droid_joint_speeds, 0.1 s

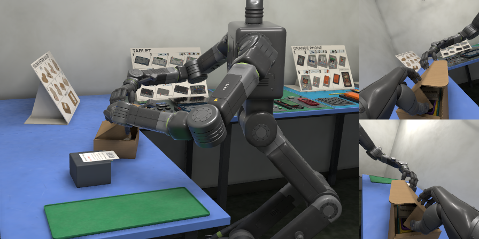R joints 41 45 -49 88 126 -50 -58, 469 -105 124, -8 63 -77, 41 73 55, 51, tips 15 14 124, 21 81 125, 4 79 125, -12 74 122, -27 76 109. L joints 44 46 -56 94 123 -39 -50, 463 73 125, -5 -62 -78, -47 70 -53, 61, tips 15 -9 125, 23 -84 125, 6 -85 125, -10 -40 66, -21 -39 60. Torso joints 283. Base. Camera 290 1723 623, -2 -96 -28, -100 1 4

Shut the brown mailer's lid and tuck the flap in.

[0.42, 0.22, -0.43, 0.30, -0.68, 0.31, 1.10, 0.47, 0.000, 0.000, 0.000, 0.000, 0.000, 0.000, 0.000, 0.000, 0.000, 0.000, 0.000, 0.000, 0.000, 0.000, 0.000, 0.76, 0.13, -0.77, 0.24, -0.94, 0.15, 1.60, 0.35, -0.001, 0.009, -0.004, 0.000, -0.010, -0.001, 0.000, -0.012, 0.000, 0.000, 0.000, 0.000, 0.000, 0.000, 0.000, 0.001, 0.000, 0.000, 0.00]
